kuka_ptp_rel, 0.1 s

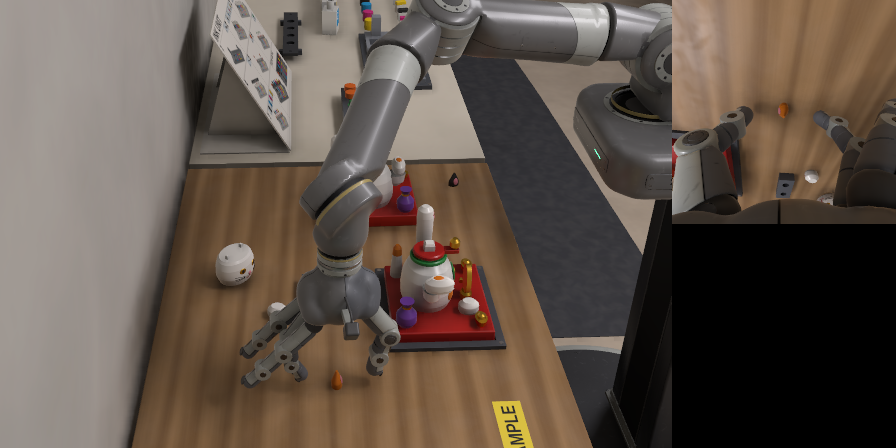R joints -4 77 67 72 -96 87 40, 608 406 42, 2 0 -100, 100 8 2, 84, tips 0 -55 176, 30 124 157, 0 52 178, -30 124 157. Torso joints 762. Base. Camera 647 1365 904, -3 -84 -54, -100 4 0

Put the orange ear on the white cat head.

PTP_REL {A1 -0.06, A2 0.04, A3 -0.08, A4 -0.07, A5 0.03, A6 -0.01, A7 1.16}
GRIP(63.4)
SET_thumb({thumb_x 0.0, thumb_y 2.1, thumb_z -3.2})
SET_middle({middle_x 0.0, middle_y -3.4, middle_z -4.8})
